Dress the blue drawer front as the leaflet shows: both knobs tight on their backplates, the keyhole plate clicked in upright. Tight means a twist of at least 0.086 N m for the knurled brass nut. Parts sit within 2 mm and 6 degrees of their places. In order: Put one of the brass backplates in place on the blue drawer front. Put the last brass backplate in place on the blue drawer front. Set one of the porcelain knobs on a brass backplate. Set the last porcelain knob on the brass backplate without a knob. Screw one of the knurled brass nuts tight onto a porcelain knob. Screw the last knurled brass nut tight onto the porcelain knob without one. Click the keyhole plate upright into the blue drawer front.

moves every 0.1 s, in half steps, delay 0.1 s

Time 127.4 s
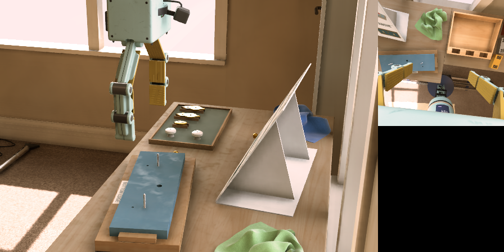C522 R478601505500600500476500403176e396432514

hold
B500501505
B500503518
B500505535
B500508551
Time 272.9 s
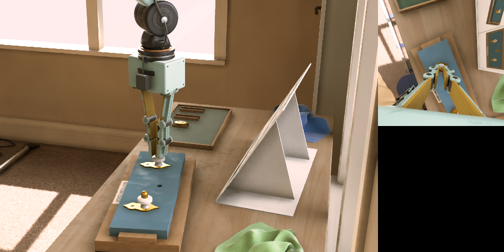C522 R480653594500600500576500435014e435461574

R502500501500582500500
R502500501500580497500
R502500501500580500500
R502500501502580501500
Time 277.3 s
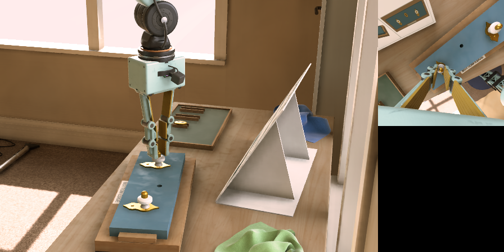C522 R480653594501600500422501437022e435461574

R500500500500420500500
R500500500500420500500
R500500500500420500500
R500500500500422500500
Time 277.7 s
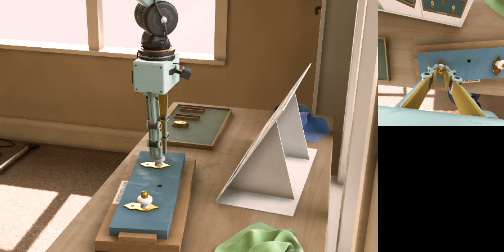C522 R480653594500600501479501402022e435461574

R500500500500422500500
R500500500498420499500
R500500500498420499500
R500500500500418500500
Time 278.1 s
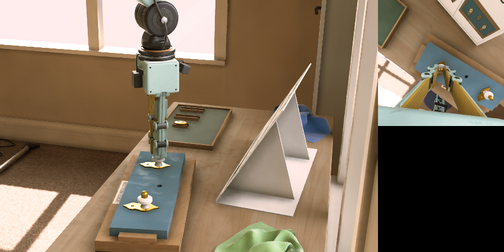C522 R480653594500600500537500407022e435461574

R500500500500418500500
R500500500500418500500
R500500500500416500500
R501500498500416500500
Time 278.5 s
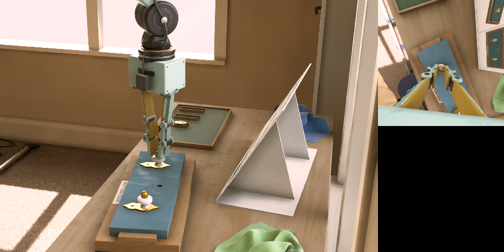C522 R480653594500600501579500439022e436461574

R500500500500418500500
R500500500500418500500
R500500500500416500500
R500500500500416500500
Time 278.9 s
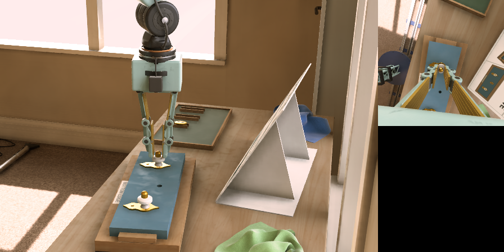C522 R480653594500600501600500505022e436461574

R500500500498418499500
R500500500498418499500
R500500500500416500500
R500500500500416500500
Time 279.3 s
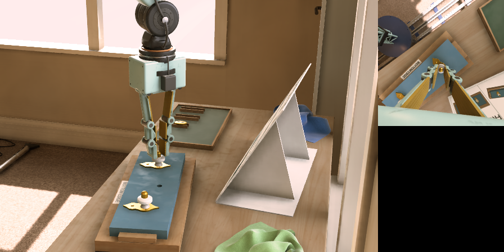C522 R480653594500600500578500563022e436461574

R500500500500418500500
R500500500500418500500
R500500500500416500500
R500500500500416500500
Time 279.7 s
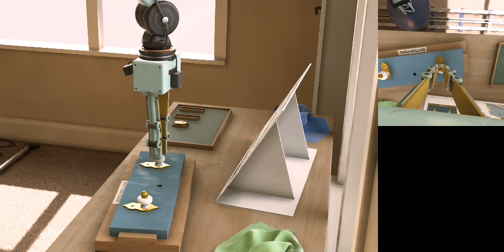C522 R480653594500600500526500596022e436461574

R500500500500418500500
R500500500500442500500
R500500500500476500478
hold
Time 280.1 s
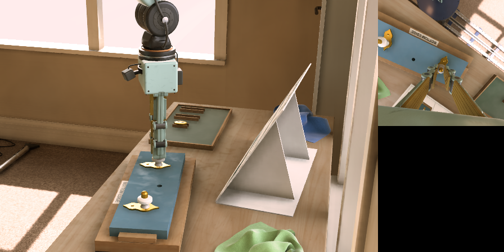C522 R480653594500600500479500598022e436461574

hold
hold
hold
hold
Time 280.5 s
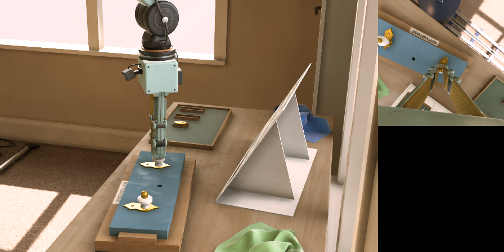C522 R480653594500600500477500597015e436461574

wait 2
R500500500500534500500
R500500500500570500500
R500500500500584500500
R500500500500584500500
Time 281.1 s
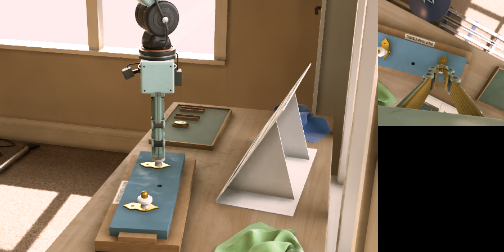C522 R480653594500600500494500600014e436461574

R500500500500584500500
R500500500500584500500
R500500500500584500500
R500500500500584500500
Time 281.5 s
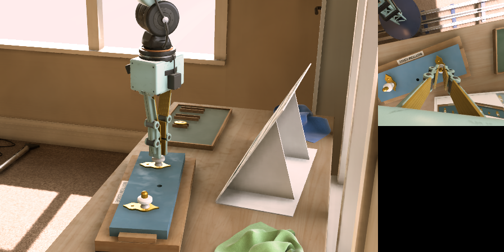C522 R480653594500600500561500579014e436461574

R500500500500584500500
R500500500500584500500
R500500500500584500500
R502500501500584500500
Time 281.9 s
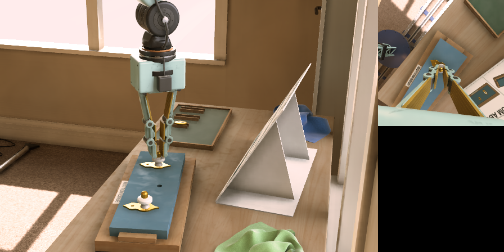C522 R480653594500600500596500528014e436461574

R502500501500584500500
R502500501500582500500
R502500501500580500500
R502502501501580498500
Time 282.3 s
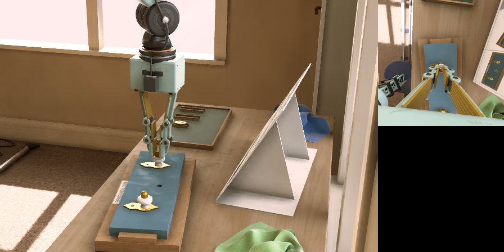C522 R480653594499600500594500467014e436461574

R500504500501582498500
R500504500500582500500
R500502500500580503500
R500502500499580502500
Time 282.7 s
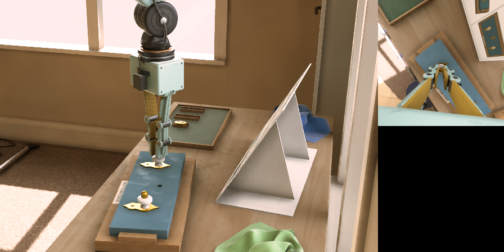C522 R480653594501600500559500419014e436461574

R500502500500582500500
R500502500501582498500
R500502500502582501500
R500502500500582500500
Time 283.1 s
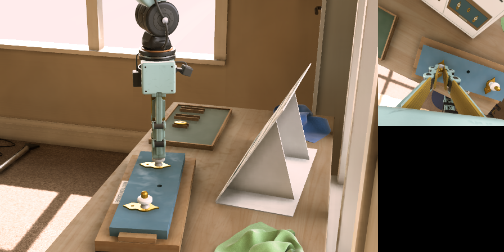C522 R480653594500600500503500400015e436461574

R500502500497580500500
R499502502500580500500
R499502502501580498500
R500500500501576498500
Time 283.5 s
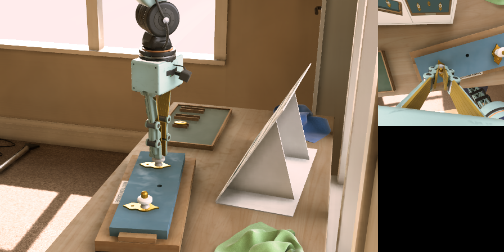C522 R480654594500600499446499416014e436461574

R500500500500548500500
R502500501500518500500
hold
hold
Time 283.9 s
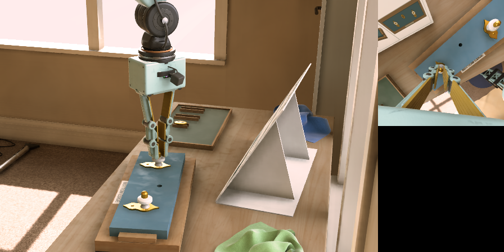C522 R480654594500600500420500440014e436461574

R500500500502500501522
hold
hold
hold
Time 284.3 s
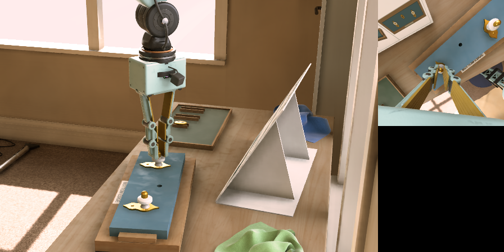C522 R480654594500600500419500441017e436461574

hold
hold
hold
hold
R500484500500496500512
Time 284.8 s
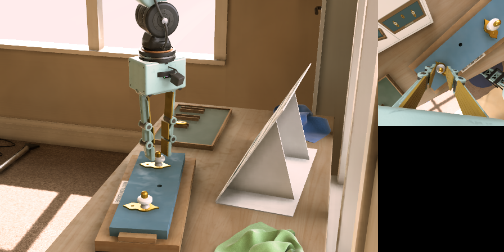C522 R480654594500600500419500441037e436461574

R501466506500492500500
R505452531500486500500
R509454563498480499500
R511468591498478499500
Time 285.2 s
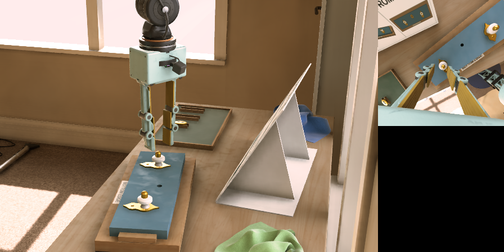C522 R481646598500600501424501435049e432458574

R512484610500478500500
R515498617500480503500
R514502618502482501500
R514502618503482500500
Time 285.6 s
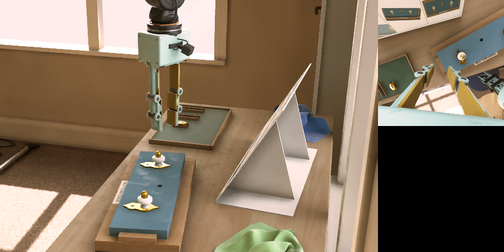C522 R484643621500600499435499424049e428460585

R515502616503482500500
R517502618504482498500
R514502618506482499500
R512502617506480499500
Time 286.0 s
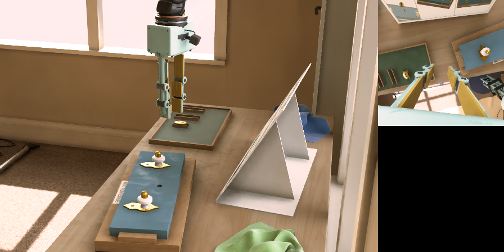C522 R487643646500600498446498416049e428467599

R515502616504480501500
R517504618504482498500
R515508616504482498500
R513520613504480498500
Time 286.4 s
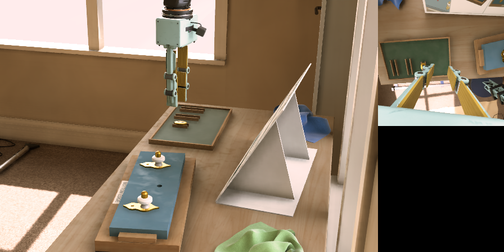C522 R491643671500600498458498409049e428476612

R514536601506480499500
R509564570506482499500
R504580535504484498500
R502572511505488496500
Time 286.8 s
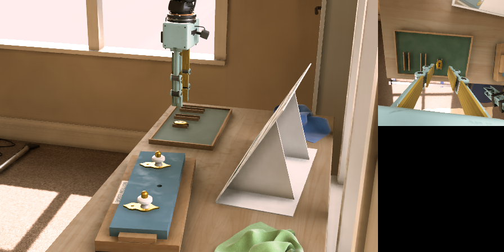C522 R493652689499600498471498404049e431489625

R502550501507494497500
R501524498
R501510498503500500500
hold
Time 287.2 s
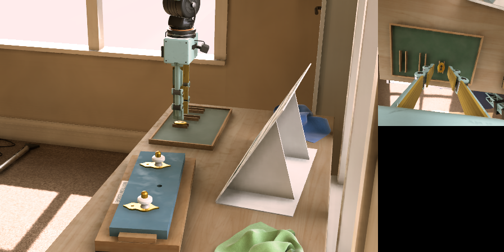C522 R493662690500600500475500403049e433496629

hold
R501506498
R500514500
R500524500
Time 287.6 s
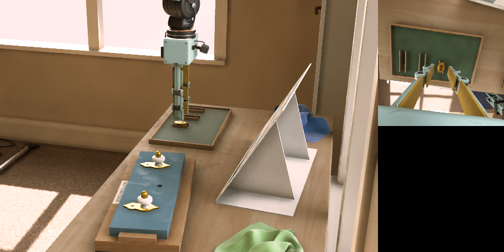C522 R493662689500600500475500403049e433496628

R498526499
R500522500
R500516500
R500510500
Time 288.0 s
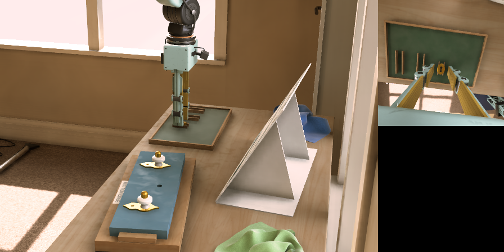C522 R493667689500600500475500403049e435499630

hold
hold
R500500500500500500460
R500500500500500500460
R500500500500500500460
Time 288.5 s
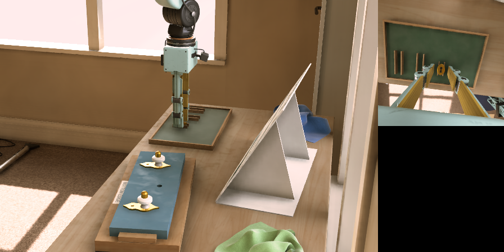C522 R493668689500600500475500403048e435499630

R500500500500500500460
R500500500500500500470
hold
hold
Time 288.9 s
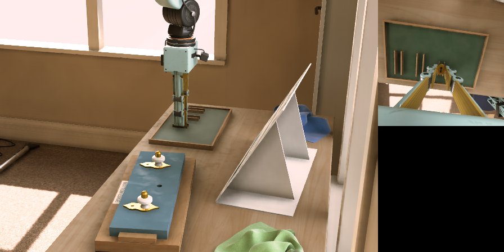C522 R493668689500600500475500403025e435499630

hold
R500484500
R500466500
R500456500
R500460500
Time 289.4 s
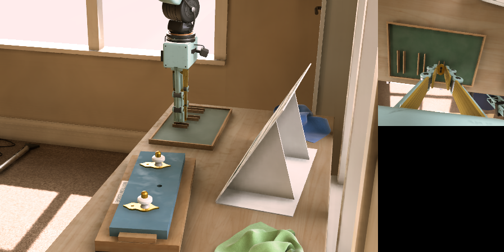C522 R493663689500600500475501403025e434497629

R500476500
hold
hold
R500500500
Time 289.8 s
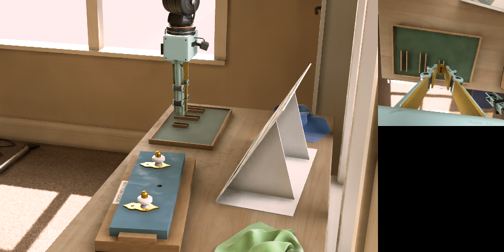C522 R493659689500600500475500403025e433494628

hold
hold
R500482500500498500500
R500462497
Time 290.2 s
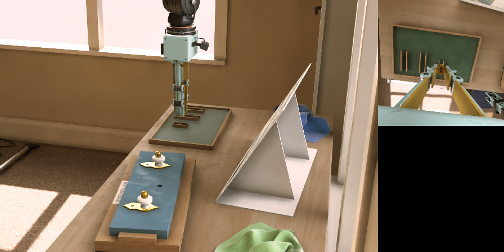C522 R493659689500600500475500403025e433494628

R497436483500498500500
R497426463500496500500
R495440428499496502500
R495466398499496502500
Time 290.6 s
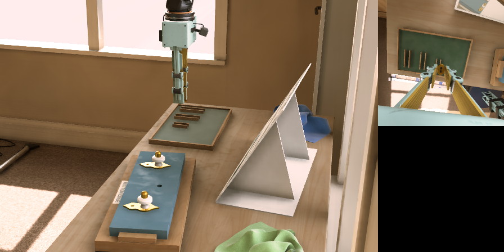C522 R493646684501600501478501402025e429485622

R493488382
R490494380498496503500
R492498381
R492502381495496504500
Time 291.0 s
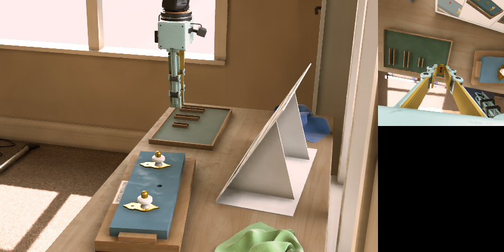C522 R491643659501600502481503402025e428473608

R490500380
R490500380494498501500
R490500380496496499500
R492500381
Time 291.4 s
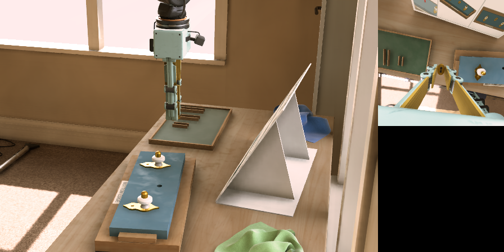C522 R488643634501600502483502402025e429465594

R490500380496496502500
R492500381
R492500381496498502500
R492500381494496501500
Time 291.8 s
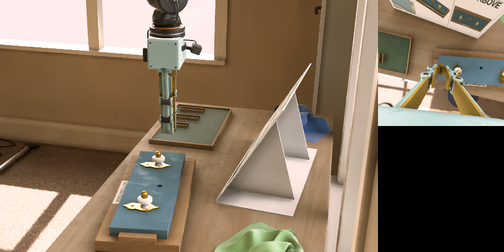C522 R486643609501600502485503401025e430459580

R491500378494496501500
R493502379
R492508381496496502500
R490518387
